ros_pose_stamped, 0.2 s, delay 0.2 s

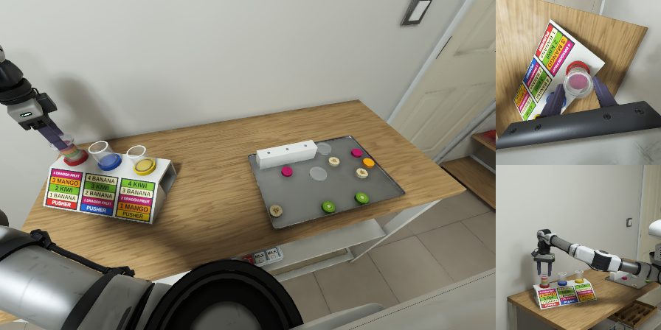R 766 368 156, 1 0 -100, 91 41 1, 53. Base. Head -15 49. Camera 245 -21 506, 63 -17 -75, -26 -97 0
pose: {position: {x: 0.7660, y: 0.3678, z: 0.1564}, orientation: {x: 0.543, y: 0.840, z: 0.004, w: 0.002}}
gripper: {position: 0.0531}
base: {forward: 0.0000, left: 0.0000, turn_left: 0.000}
head: {pan: -0.265, tilt: 0.853}

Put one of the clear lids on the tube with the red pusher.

pose: {position: {x: 0.7658, y: 0.3681, z: 0.1526}, orientation: {x: 0.543, y: 0.840, z: 0.003, w: 0.003}}
gripper: {position: 0.0488}
